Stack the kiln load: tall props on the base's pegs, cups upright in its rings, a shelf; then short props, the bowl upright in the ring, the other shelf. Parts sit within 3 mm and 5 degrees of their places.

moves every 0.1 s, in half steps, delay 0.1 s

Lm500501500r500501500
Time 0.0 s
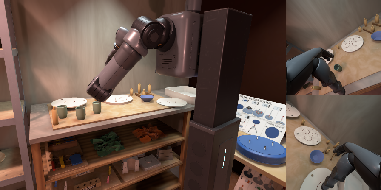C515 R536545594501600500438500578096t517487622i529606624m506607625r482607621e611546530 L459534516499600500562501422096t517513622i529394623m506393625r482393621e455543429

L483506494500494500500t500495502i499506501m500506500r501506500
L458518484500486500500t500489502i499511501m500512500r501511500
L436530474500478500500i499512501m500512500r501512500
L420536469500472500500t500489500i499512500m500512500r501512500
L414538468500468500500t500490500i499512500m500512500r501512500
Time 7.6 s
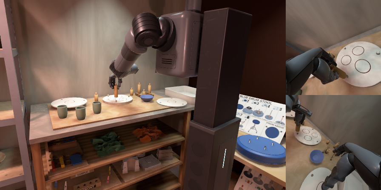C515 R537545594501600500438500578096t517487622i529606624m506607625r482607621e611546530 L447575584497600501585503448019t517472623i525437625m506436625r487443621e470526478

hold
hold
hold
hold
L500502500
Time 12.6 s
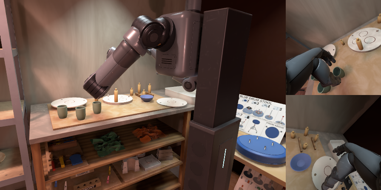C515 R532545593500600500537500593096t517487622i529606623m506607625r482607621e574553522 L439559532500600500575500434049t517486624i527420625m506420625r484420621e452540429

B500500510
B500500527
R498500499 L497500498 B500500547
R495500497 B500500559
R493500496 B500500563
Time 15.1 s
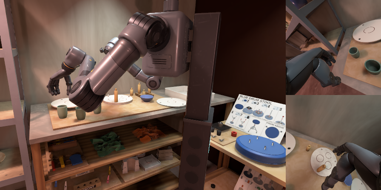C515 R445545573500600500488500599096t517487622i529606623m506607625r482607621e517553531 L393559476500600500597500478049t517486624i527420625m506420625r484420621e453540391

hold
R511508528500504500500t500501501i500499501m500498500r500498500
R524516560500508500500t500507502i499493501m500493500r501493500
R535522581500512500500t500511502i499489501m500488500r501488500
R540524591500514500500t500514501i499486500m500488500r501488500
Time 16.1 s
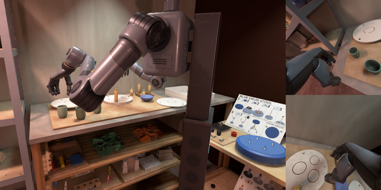C515 R461555607500600500505500600061t517507624i527583625m506586625r484585621e524552540 L393559475500600500597500478049t517486624i527420625m506420625r484420621e453540391

R540526595500514500500t500514499i500494500m500497500
R539524593501514498500t499500500i500499500m500499500
R539526593503514499500t500498500i500501500m500498500
R541526594502514501500e509478539
R540524595502514501500e507474542
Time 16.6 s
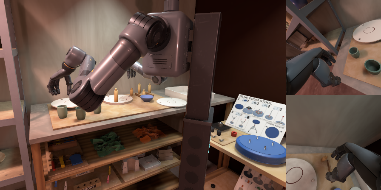C515 R472562633500600500518500598053t517512623i527581625m506583625r484583621e526548549 L393559475500600500597500478049t517486624i527420625m506420625r484420621e453540391

R540524595503514499500
R540526595503514499500
R540524595502514501500
R539524593502514501500
R535524588503514499500
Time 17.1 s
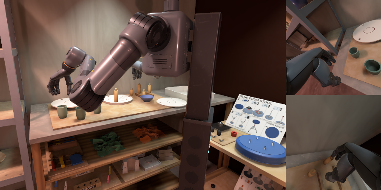C515 R485569662500600500533500595054t517512623i527582625m506582625r484583621e525536564 L393559476500600500597500478049t517486624i527420625m506420625r484420621e453540391

R531526578503512499500
R521534553503508499500
R511538528
R503526511502502501500
hold
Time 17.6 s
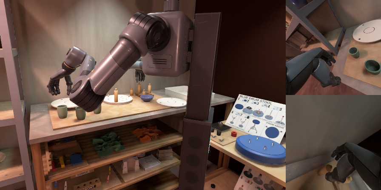C515 R490578675500600500539500592054t517511623i527582625m506582625r484583621e519526570 L393559476500600500597500478049t517486624i527420625m506420625r484420621e453540391

hold
hold
R507526497499500497500t500503500i500497500m500497500r500497500
R512552496t500508500i499492500m500491500r501492500
R508558498t500512500i499488500m500488500r501488500
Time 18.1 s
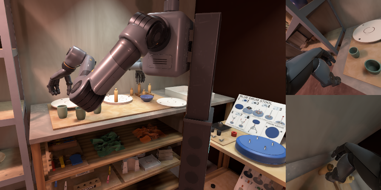C515 R491582675501600500539499592051t517513623i527580625m506581625r484581621e519526570 L393559475500600500597500478049t517486624i527420625m506420625r484420621e453540391

R503546499501498498500t500511500i499488500m500488500r501488500
R500524500t500510500i499488500m500488500r501488500
Rt500509500i500495500m500495500r501494500
Rt500503500i500495500m500495500r500495500
Rt500505499i500495499m500498499r501494500
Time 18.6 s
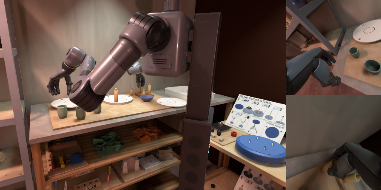C515 R492590675502600501538499592023t517527624i525566625m506565625r486565621e517525570 L393559476500600500597500478049t517486624i527420625m506420625r484420621e453540391

R500500500t502519494i499487496m500493497
Rt504532487i499482493m500490495
Rt504529488m500491496
Rt504528489i498481493m500489496r500498500
Rt504526490r500498500
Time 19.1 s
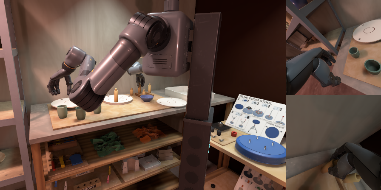C515 R492590675502600501539499592019t516529623i525564625m506565625r486559621e517525570 L393559476500600500597500478049t517486624i527420625m506420625r484420621e453540391

Rt504525491i499482494
Rt503524492i499483495
Rt503522493i499484495m500490497
Rt503520494i499485495m500491497
Rt503518495i499487496m500492497
Rt503516495i499488496
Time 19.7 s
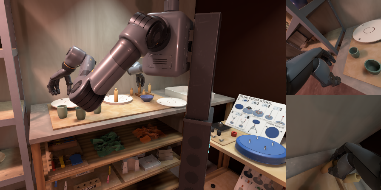C515 R492590675502600501538499592019t516528623i525564625m506564625r487557621e517525570 L393559476500600500597500478049t517486624i527420625m506420625r484420621e453540391

Rt503515496i499489497m500493498
Ri499490497
Rt502516496i499489497
R500494500
R500468500t502516496i499490497
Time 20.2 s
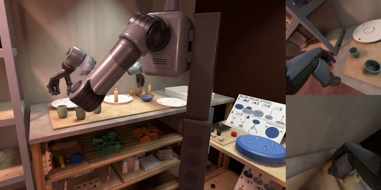C515 R492589675502600501539499592020t517527623i525563625m506563625r487557621e517525570 L393559476500600500597500478049t517486624i527420625m506420625r484420621e453540391

R499436497
R492410490t502514496i499491497m500495497
R478404479500498500500
R452424460500496500500m500495498
R431452445500496500500t502517496i499490497m500494498
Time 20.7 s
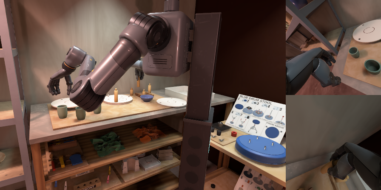C515 R488570672501600501538498593020t517527623i525563625m506563625r487557621e521529569 L394559476500600500597500478049t517486624i527420625m506420625r484420621e453540391

R420482436500494500500t503520494i499488496m500493498
R415500433500494500500t503521494
R413508432500494500500t503520494
R415506433500494500500t503519494m500493497
R417508432500492500500
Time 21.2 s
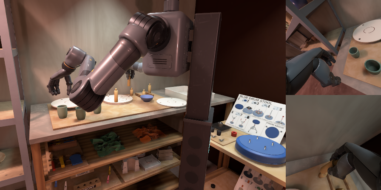C515 R465568654501600502533498594020t517527623i525563625m506563625r487557621e515534561 L393559476500600500597500478049t517486624i527420625m506420625r484420621e453540391

R416508434500492500500t502518495i499489496
R415508433500494500500
R415508433500494500500
R416508431500494500500
R419508433499494502500
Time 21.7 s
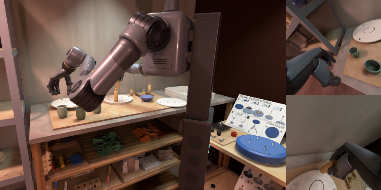C515 R442570636501600503527497596020t517527623i525563625m506563625r487557621e504534553 L393559476500600500597500478049t517486624i527420625m506420625r484420621e453540391

R425512439499494502500
R437520449500494500500
R461530468
R482536487
R495524497
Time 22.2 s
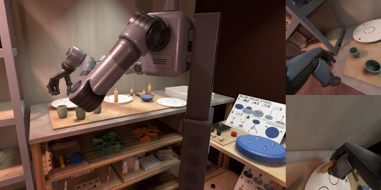C515 R426576623501600502523497597020t517527623i525563625m506563625r487557621e495531547 L393559475500600500597500478049t517486624i527420625m506420625r484420621e453540391

hold
hold
R501498498
hold
hold
R500500500
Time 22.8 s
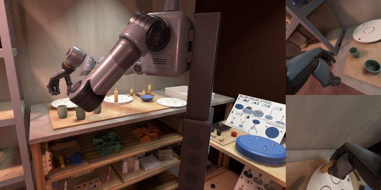C515 R425578622501600502523498597020t517527623i525563625m506563625r487557621e494531546 L393559476500600500597500478049t517486624i527420625m506420625r484420621e453540391

R500504500
R500506500499500497500
R500506500
R499506502
R500508500
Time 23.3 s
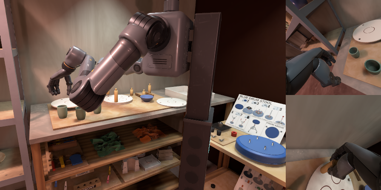C515 R425580622502600502523498597020t517527623i525563625m506563625r487557621e494530546 L393559476500600500597500478049t517486624i527420625m506420625r484420621e453540391

R500508500
R500508500
R500508500
R500510500
R501510498
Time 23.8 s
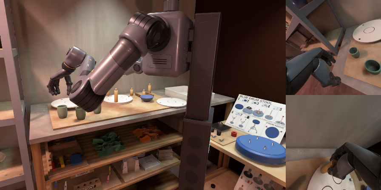C515 R425583623502600502523498597020t517527623i525563625m506563625r487557621e493529546 L393559476500600500597500478049t517486624i527420625m506420625r484420621e453540391

R500508500
R500508500
R500508500
R501510498
R501510498
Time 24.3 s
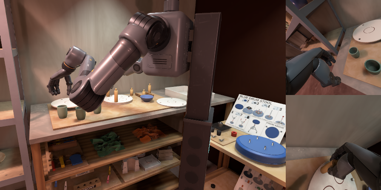C515 R425585623502600502523497597020t517527623i525563625m506563625r487557621e493529546 L393559475500600500597500478049t517486624i527420625m506420625r484420621e453540391

R500500500t503519494i499488496
hold
hold
hold
hold
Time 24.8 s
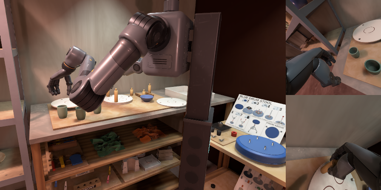C515 R425585623502600502523498597020t517527623i525563625m506563625r487557621e493529546 L393559476500600500597500478049t517486624i527420625m506420625r484420621e453540391

hold
R500498500t502516496i499490497m500494498
Rt501506499i500496499m500498499
Rt500499500i500501500m500501500
Rt500499500i500501500m500501500r500502500
Rt500499500i500502500m500502500r500503500
R503494499t500498500i500502500m500502500r500503500
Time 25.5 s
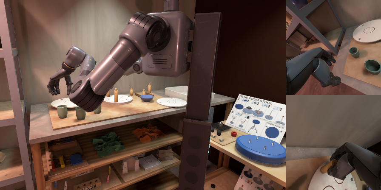C515 R425585623502600502523498597024t517525623i525565625m506565625r486558621e493529546 L393559475500600500597500478049t517486624i527420625m506420625r484420621e453540391

R506466501t500495500i501506500m500506500r499506500
R515438507500502500500t500490500i501510500m500511500r499511500
R539432520500506500500t500487500i501514500m500515500r498517500
R565446531498510499500t500491500r499513500
R582470539498514499500r499512500
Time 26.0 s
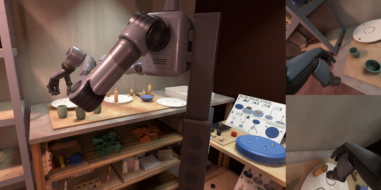C515 R433572626502600502527498596051t517513624i527580625m506581625r485576621e498533548 L393559475500600500597500478049t517486624i527420625m506420625r484420621e453540391

R590490544500516500500
R592502545500516500500
R592502545500514500500
R592502545500514500500
R592502545500516500500
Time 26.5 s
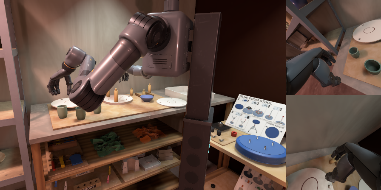C515 R456571637502600501539498592054t516511624i527582625m506582625r484582621e509538552 L393559476500600500597500478049t517486624i527420625m506420625r484420621e453540391

R592502545498516499500
R592502545500516500500
R592504545500516500500
R595504545500516500500
R593502544500514500500
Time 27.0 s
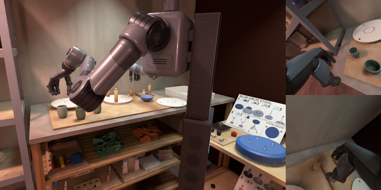C515 R481571650501600500552499585054t516511624i527582625m506582625r484582621e519541556 L393559476500600500597500478049t517486624i527420625m506420625r484420621e453540391

R592502545500514500500
R592502545500516500500
R590502544500516500500
R585504541500514500500
R576506538500512500500
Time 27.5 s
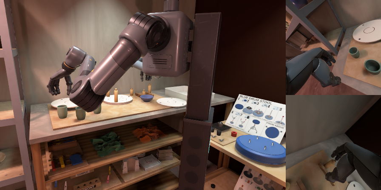C515 R507572662501600500564500577054t516511624i527582625m506582625r484582621e528539562 L393559476500600500597500478049t517486624i527420625m506420625r484420621e453540391

R551520525503508499500
R528532512501506498500
R511524505
hold
hold
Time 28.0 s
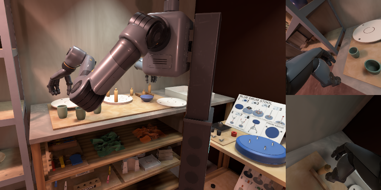C515 R517577667501600500568499573054t516511624i527582625m506582625r484583621e532537564 L393559476500600500597500478049t517486624i527420625m506420625r484420621e453540391

hold
R501518498t500504500i500497500m500497500r500497500
R501538498500498500500t500510500i499492500m500491500r501492500
R500546500t500513500i499488500m500487500r501488500
R499542502t500511500i499488500m500487500r501488500
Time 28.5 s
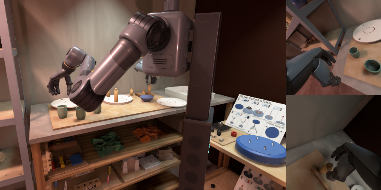C515 R517582667501600500568499574043t516517624i526576625m506577625r485577621e532538564 L393559475500600500597500478049t517486624i527420625m506420625r484420621e453540391

R498536499t500510500i499488500m500488500r501487499
R499528497t500509500i499494500m500494500r501494499
R501516498t501500500i500495499m500496499r500495500
Rt502512496i499492497m500496498r501494500
Rt503525491i499485495m500493497
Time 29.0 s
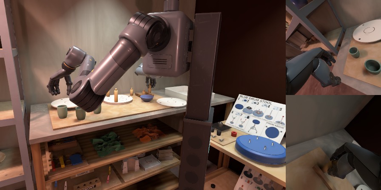C515 R517589667501600500568499574022t517526624i525564625m506564625r486563621e531538563 L393559475500600500597500478049t517486624i527420625m506420625r484420621e453540391

Rt503531488i499483494m500492497r500497500
hold
Rt504530488i498481493m500489496r500498500
Rt504529489m500489496
R500502500499500502500t504526490i499483494m500490496
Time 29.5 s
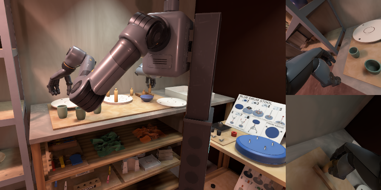C515 R517589667501600500568499574019t516529623i525564625m506564625r486558621e531538563 L393559475500600500597500478049t517486624i527420625m506420625r484420621e453540391

Rt504524492i499484495
Rt504522493i499485496m500491497
Rt504521493i499486495
Rt503520494i499487496m500492497
Rt503518495i499488496
Rt503517495m500493498
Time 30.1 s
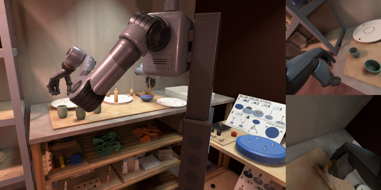C515 R517589667501600500568499574019t516528623i525564625m506564625r487557621e531538563 L393559475500600500597500478049t517486624i527420625m506420625r484420621e453540391

Ri499489497
hold
R500498500t503519494i499488496
R498472499500498500500
R493440493
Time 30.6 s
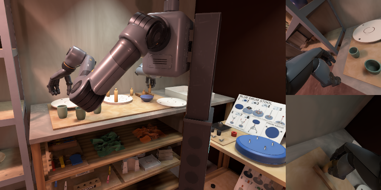C515 R517589667501600500568500574020t516528623i525564625m506564625r487557621e531538563 L393559475500600500597500478049t517486624i527420625m506420625r484420621e453540391

R476422478500492500500t502518495e511510490
R458426457500486500500
R440448441500482500500
R427474431501478498500
R424492429499476497500
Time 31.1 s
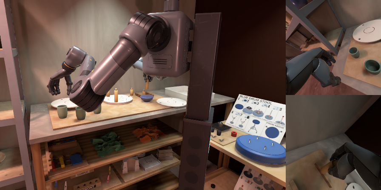C515 R506572657501600501558499581020t516527623i525564625m506564625r487557621e532545556 L394559475500600500597500478049t517486624i527420625m506420625r484420621e453540391

R422498428498474499500
R422500428500474500500
R423500426500476500500
R425498427500476500500e493516470
R424500429500476500500e494512472
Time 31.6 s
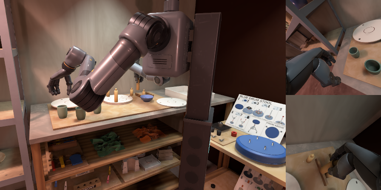C515 R484572637502600502538498593020t516527623i525563625m506564625r487557621e530551546 L393559476500600500597500478049t517486624i527420625m506420625r484420621e453540391

R431506436500478500500
R444512446500482500500
R465526466500490500500
R484534483499494502500
R496524495
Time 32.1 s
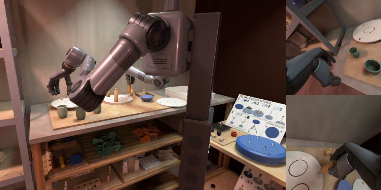C515 R470575623502600503523497597020t516527623i525563625m506564625r487557621e529553541 L393559475500600500597500478049t517486624i527420625m506420625r484420621e453540391

R500506500500500500500
hold
R500498500
hold
R500500500
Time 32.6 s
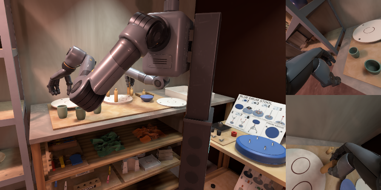C515 R469578623502600502522497598020t516527623i525563625m506564625r487557621e529553540 L393559476500600500597500478049t517486624i527420625m506420625r484420621e453540391

R500504500t504518495i499489497m500493497
R500504500
R500504500
R500506500
R501510498499500497500
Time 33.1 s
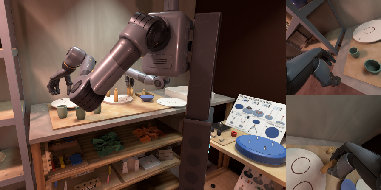C515 R469579623502600502522497598020t517527623i525564625m506564625r487557621e529553540 L393559476500600500597500478049t517486624i527420625m506420625r484420621e453540391

R503510499
R500510500500500500500
R500510500
R500508500t502517495
R500508500
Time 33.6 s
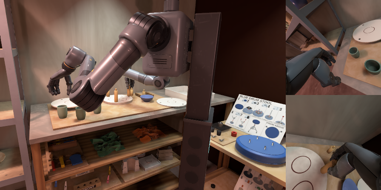C515 R469582623502600502522497598020t517527623i525564625m506564625r487557621e529554539 L393559476500600500597500478049t517486624i527420625m506420625r484420621e453540391

R501510498
R501510498
R500510500
R500510500
R500498500
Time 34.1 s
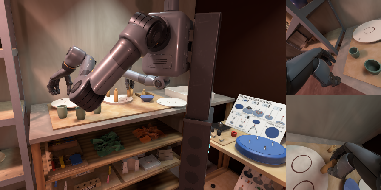C515 R469585623502600502522497598020t517527623i525564625m506563625r487557621e530554539 L393559475500600500597500478049t517486624i527420625m506420625r484420621e453540391

R500498500
hold
hold
Rt502518495m500494498
hold
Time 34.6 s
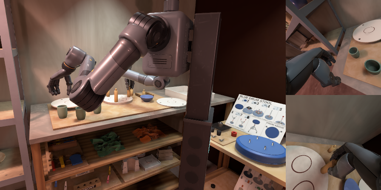C515 R469584623502600502522497598020t517527623i525564625m506563625r487557621e530554539 L393559476500600500597500478049t517486624i527420625m506420625r484420621e453540391

Rt501512497i499492498m500496499 L492498497
Rt500503500i500498500m500499500 L468498494
R500498500t500499500i500501500m500501500r500501500 L445496489
Rt500499500i500501500r500502500 L427494485
Rt501499499i500502499m500502499r500503500 L416492483
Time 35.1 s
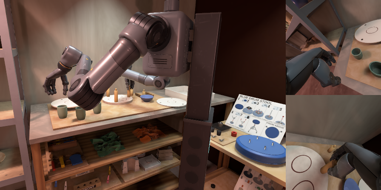C515 R470584623502600502522497598022t516526624i525565625m506565625r487557621e530554539 L387558474500600500597500478049t517486624i527420625m506420625r484420621e451539392

Rt501498500i500502500m500502500r500503500 L420492485
R501490498t501494500i501509500m500508500r499509500 L430492487
R499458494500498500500t500489500i501512500m500512500r499515500 L445494489
R491434480500494500500t500485500i501515499m500516499r498519500 L460494492
R476432455500488500500t500483500i502516499m500516499r498521500 L480498495
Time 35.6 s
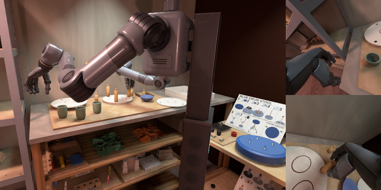C515 R469581622502600502521497598037t517519623i526573625m506573625r486567621e529554539 L367556471501600500597499478049t517486624i527420625m506420625r484420621e445533396

R463448430500480500500t500483500i502517500m500517500r498517501
R456470416500474500500t500488500i501513500m500513500r499516500e505508480
R453490409498472499500e520508491
R453500409498474499500e515508488
R451502408497474501500e508506486
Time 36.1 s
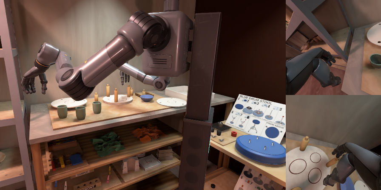C515 R459569604502600503502497600082t517498624i528596625m506596625r483595621e530555535 L364556470500600500597500478049t517486624i527420625m506420625r484420621e444532396

R449500407497472501500e511502497
R449500407498472499500e505502496
R451500408497472501500e493504484
R451498408497472501500e491502488
R449498407500472500500e491496506
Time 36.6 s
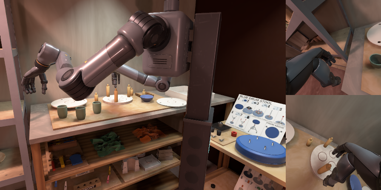C515 R444569575501600502474499596083t517497624i528596625m506596624r483596621e530556532 L365556470500600500597500478049t517486624i527420625m506420625r484420621e444532396

R451500408500472500500e487496506
R451502408497472501500e479498492
R449498407497472501500e475494503
R451498408497472501500e473490509
R451500408498472499500e469492497
